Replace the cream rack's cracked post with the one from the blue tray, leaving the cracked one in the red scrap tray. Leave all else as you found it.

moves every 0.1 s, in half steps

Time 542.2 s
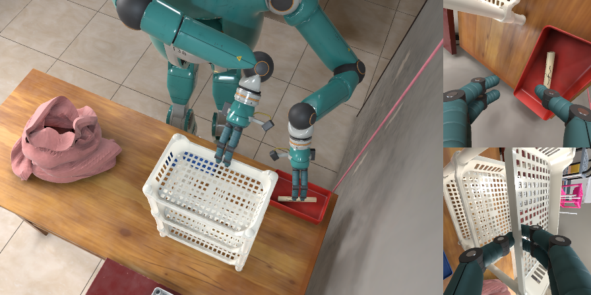C562 R508721360469564430472423443000t500493644i512506646m488507646e458659422 L562771361506583445509555583050t500534645i512467647m488467647e606744448

hold
hold
R498502498514500495500
R498504496529498490500
R496506494535496488500
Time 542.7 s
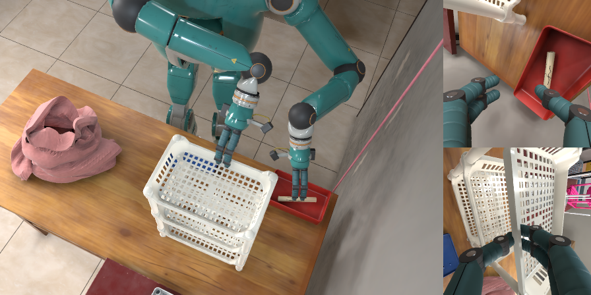C562 R508722360473574439469433433000t500492644i512506645m488507645e456660421 L562770361506583445509555583050t500534645i512467647m488467647e606744448

R496508494533496490500t500521489i500476486m500481491e484510491
R498506496522498493500t500508497i500492497m500494498
R500502500510500497500t500501499i500501501m500502501
R500502500506500498500t500500499i500503501m500504501
R500500500504500498500t500499498i500504500m500504500
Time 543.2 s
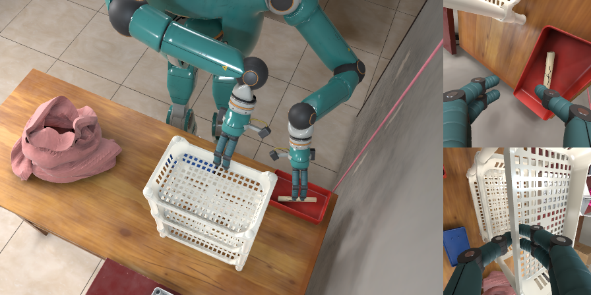C562 R507723360477583450467445424002t500489645i512508646m488509646e454662420 L562771361506583445509555583050t500534645i512467647m488467647e606744448

R500498500502500498500t500498499i500504500m500504500
R500494500502500498500t500487500i500515500m500512500
R500478502506500498500t500482501i500515501m500514501
R502460504508500496500t500483500
R502452504t500494500i500506500
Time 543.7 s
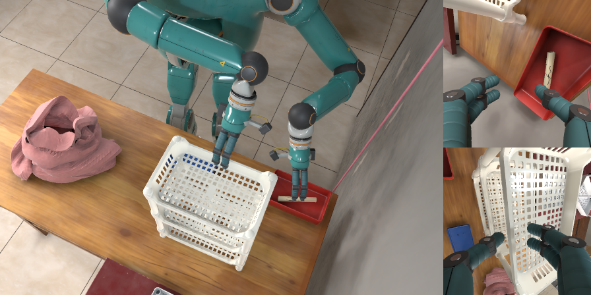C562 R508718360479586453465449421032t500473645i512522647m488522646e453661420 L562770361506583445509555583050t500534645i512467647m488467647e606744448

R500454500t500501500m500503500
R495462488502500500500
R490472473504500498500
R481486451504500498500
R470502432504500498500
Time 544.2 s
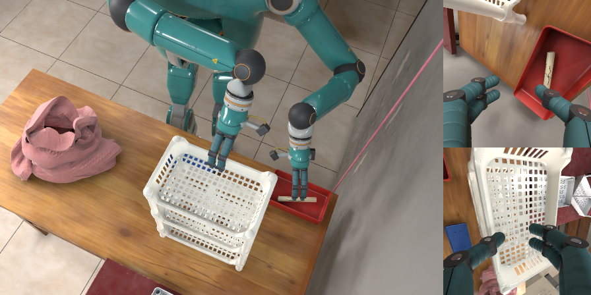C562 R504709352480588456465452420034t500474645i512525646m488525647e455660421 L562770361506583445509555583050t500534645i512467647m488467647e606744448

R466518424504500498500
R468530428504500498500
R475540444
R484542465502500500500
R493532482
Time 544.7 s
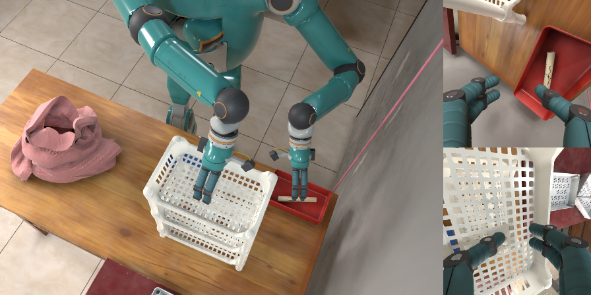C562 R498718338481590460464456418034t500474645i512525646m488525647e463672420 L562771361506583445509555583050t500534645i512467647m488467647e606744448

R498524494
R500518500
R500518502t500498501
R500522502t500496502
R500524502t500494503
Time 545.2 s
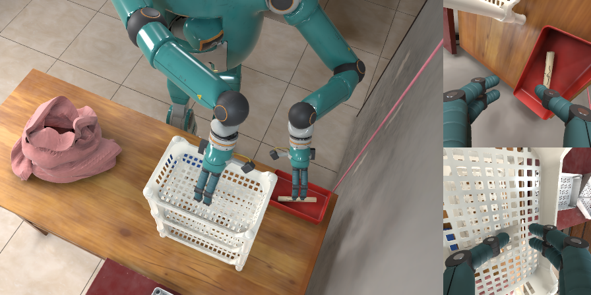C562 R498721339481589459464455418026t500481643i512525646m488525647e462673420 L563770362506583445509555583050t500534645i512467647m488467647e606744448

R500528500t500491504
R500532500t500487504
R500534498t500484505e488506495
R498536498t500480506e490506493
R498538498t500476508e490510493
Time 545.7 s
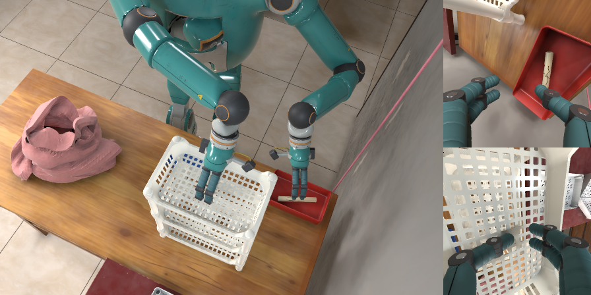C562 R499723340482589459464455418020t500487639i512525646m488525647e459673419 L562771362506583445509555583050t500534645i512467647m488467647e606745448

R498540498t500473509e492514496
R498540496502500500500t500469509
Rt500465510
Rt500461510
R498538494t500458510
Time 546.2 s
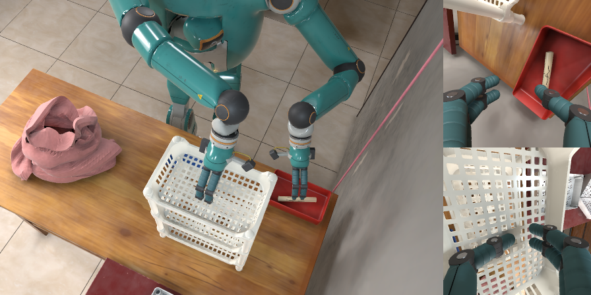C562 R499723340482589459464455418019t500488640i512525646m488525647e459673419 L563771362506583445509555583050t500534645i512467647m488467647e605744448

Rt500458509
Rt500457508
R498540496t500456507
R496524492t500455507
R497506490t500455506
R496494492t500457505
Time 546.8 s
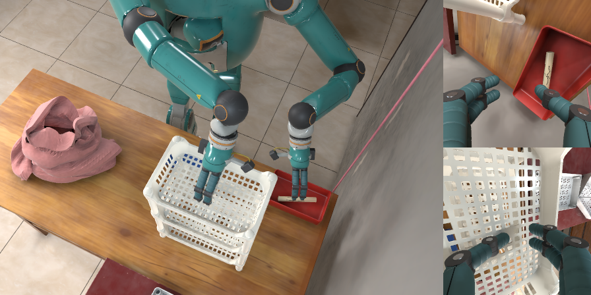C562 R498721339482589459464455418030t500478643i512525646m488525647e460672419 L562771362506583445509555583050t500534645i512467647m488467647e606744448

R500484496t500457501i500504500m500504500
R504480504500500502500t500455496i500512500m500512500
R509476511496500502500t500465493i500513500m500513500
R511460519494500504500t500480494
R516444533490500505500t500511501
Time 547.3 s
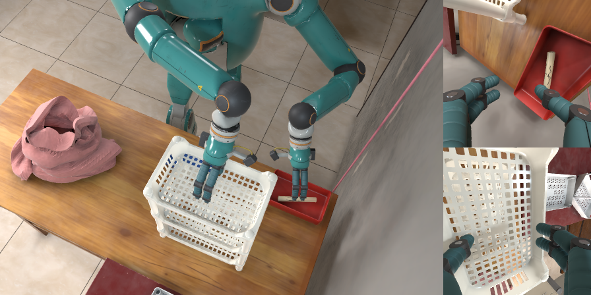C562 R499712340480588458464453419091t500428641i512536647m488536647e461668420 L562770361506583444509555583050t500534645i512467647m488467647e606744448

R527448556486500505500t500528504e467436508
R534462576484500507500t500529504e469434514
R535474586486500507500t500520502e483444517
R539480588488500507500
R539488586488500505500
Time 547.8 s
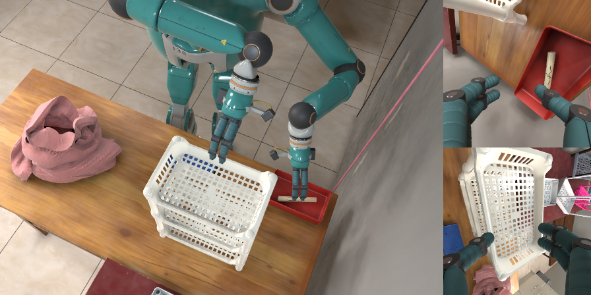C562 R508701360475580445468440427062t500459646i512538646m488538647e455652425 L562770361506583444509555583050t500534645i512467647m488467647e606744448

R539492584490500505500
R532494568492500504500 L500502500
R525498552494500502500e519480517
R511500525
hold
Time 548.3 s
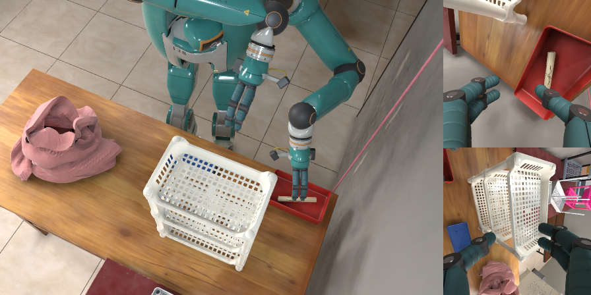C562 R515699376473574439470433432060t500460646i512538646m488538647e459646429 L562770361506583444509555583050t500534645i512467647m488467647e605744448

hold
R500502500
hold
hold
hold
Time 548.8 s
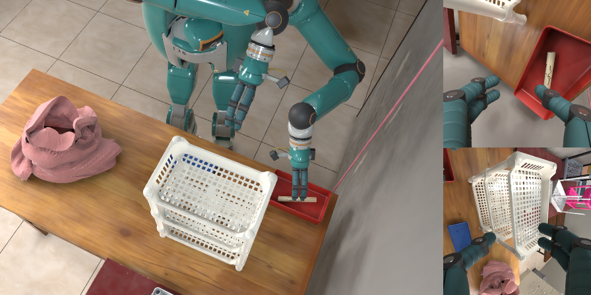C562 R515699376473575439470434432060t500460646i512538646m488538647e459646429 L562770361506583444509555583050t500534645i512467647m488467647e605744448

hold
hold
hold
hold
hold
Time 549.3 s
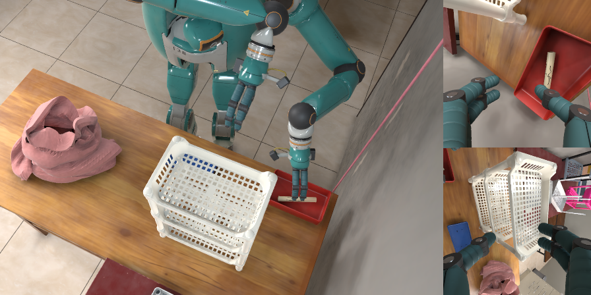C562 R515699376473575439470434432060t500460646i512538646m488538647e459646429 L562770361506583445509555583050t500534645i512467647m488467647e605744448

hold
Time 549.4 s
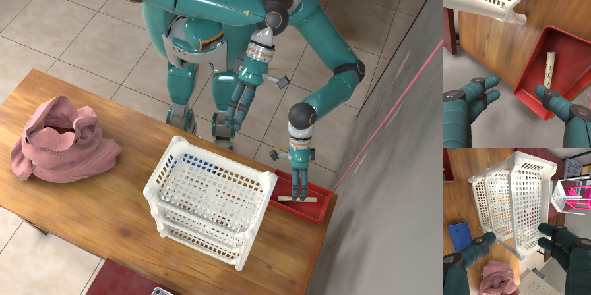C562 R515699376473575439470434432060t500460646i512538646m488538647e459646429 L562770361506583445509555583050t500534645i512467647m488467647e605744448

hold
hold
hold
hold
hold
hold
hold
hold
hold
hold
hold
hold
hold
hold
hold
hold
hold
hold
hold
hold
hold
hold
hold
hold
hold
hold
hold
hold
hold
hold
hold
hold
hold
hold
hold
hold
hold
hold
hold
hold
hold
hold
hold
hold
hold
hold
hold
hold
hold
hold
hold
hold
hold
hold
hold
hold
hold
hold
hold
hold
hold
hold
hold
hold
R500500500500500502500
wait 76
done
